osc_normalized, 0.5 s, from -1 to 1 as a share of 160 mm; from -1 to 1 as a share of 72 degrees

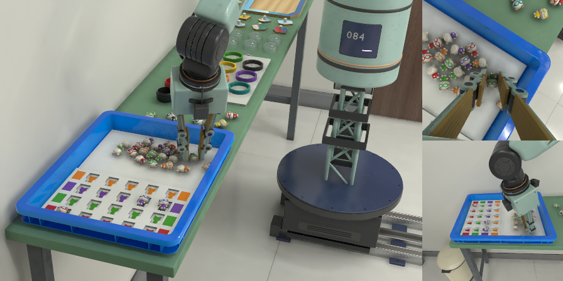R 907 -325 39, -27 -13 -95, -42 91 0, 26. Camera 2162 66 847, -83 -23 -51, -28 96 3

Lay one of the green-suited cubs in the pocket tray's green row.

[0.015, -0.010, 0.135, 0.007, 0.001, 0.014, 0.78]
